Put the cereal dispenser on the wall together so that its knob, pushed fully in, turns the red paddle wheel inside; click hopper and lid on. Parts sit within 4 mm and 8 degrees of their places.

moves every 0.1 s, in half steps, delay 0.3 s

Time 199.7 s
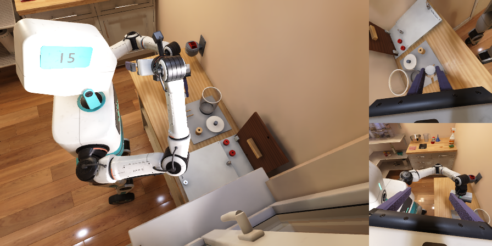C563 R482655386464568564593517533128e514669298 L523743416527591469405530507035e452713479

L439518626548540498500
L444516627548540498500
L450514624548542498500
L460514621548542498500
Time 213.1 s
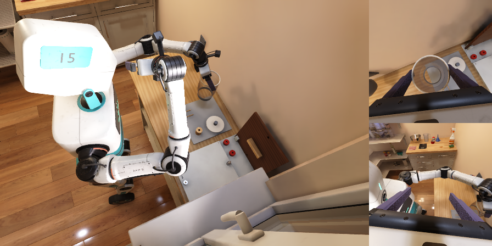C563 R482655386464568564593517533128e513669298 L564728433546589508518500402112e477704461

L460436611502482501500e460456535
L463440616502482501500
L469446618500484500500
L477452624500482500500
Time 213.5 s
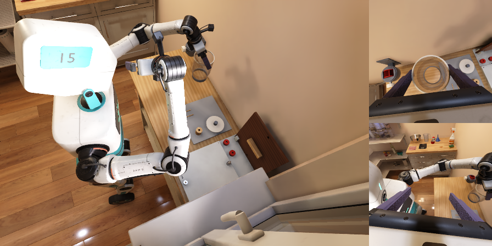C563 R482655386464568564593517533128e513669298 L553712456544589515532500405112e468696470

L482460628500480500500
L488472629501480498500
L491486629503478500500
L496506615503480500500
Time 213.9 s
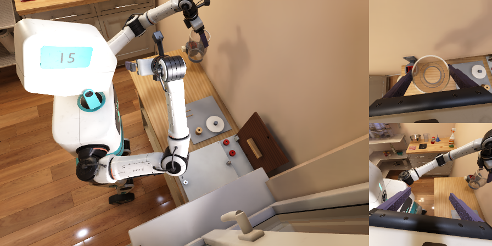C563 R482655386464568564593517533128e513669298 L547700483541589520544499410112e461688475

L500524593503484500500
L501532557503490500500
L501530523
L501522506503498500500
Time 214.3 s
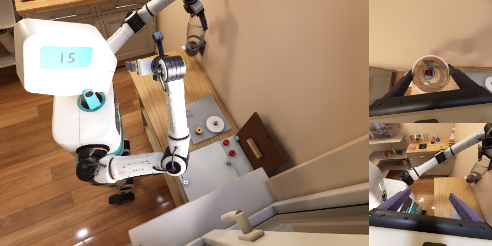C563 R482655386464568564593517533128e513669298 L545700511537589526558499419112e461682475

L500512503
hold
hold
hold
